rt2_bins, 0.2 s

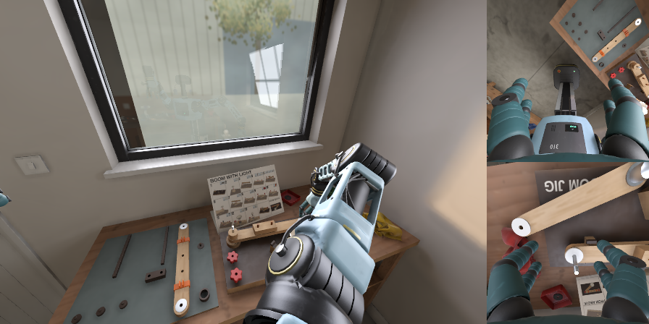R 65 -745 960, 0 0 -100, 78 63 0, 84, tips 19 -50 131, 19 50 132, -19 50 132, -19 -51 132. L 447 -21 1402, 0 0 -100, 0 -100 0, 112, tips 19 66 131, 19 -66 131, -19 -66 131, -19 66 131. Base. Camera 94 -85 1525, 41 -80 -44, -89 -46 0

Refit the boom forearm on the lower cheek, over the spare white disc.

0 116 136 126 127 128 61 61 128 128 128 128 127 128 128 127 128 128 129 128 128 128 128 128 128 128 0 128 128 128 128 128 128 128 128 128 128 128 128 128 128 128
